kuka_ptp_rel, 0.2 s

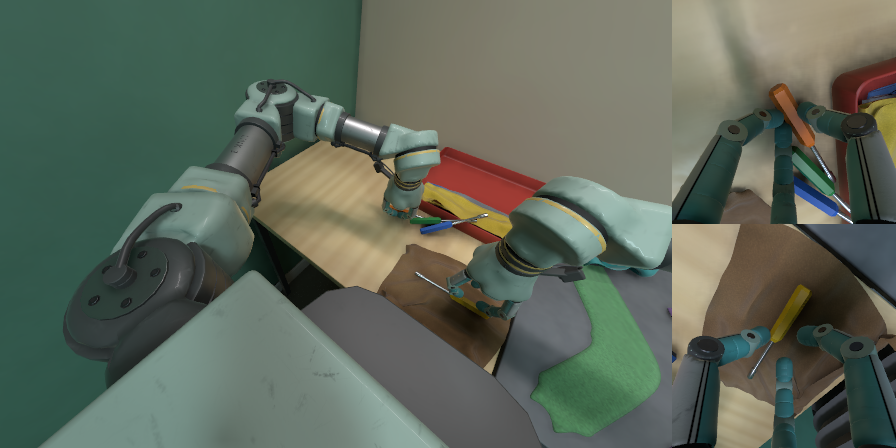R joints 97 21 -93 124 -125 107 67, 386 -43 62, 10 -2 -99, -99 -4 -10, 31, tips 0 -24 147, 20 11 147, -20 12 147. L joints 93 39 -100 112 -138 98 62, 524 189 19, 28 8 -96, 92 27 29, 12, tips 0 23 148, 7 -5 148, -8 -5 147. Torso joints 251. Base. Camera 85 50 481, 49 41 -77, 64 -77 0

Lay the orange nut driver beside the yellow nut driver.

R: PTP_REL {A1 0.00, A2 -0.02, A3 -0.01, A4 -0.11, A5 0.01, A6 -0.02, A7 -0.08}
R: GRIP(31.0)
L: GRIP(0.2)
L: SET_thumb({thumb_x 0.0, thumb_y -5.2, thumb_z -2.0})
L: SET_index({index_x -3.1, index_y 2.2, index_z -3.4})
L: SET_middle({middle_x 2.4, middle_y 1.7, middle_z -2.9})
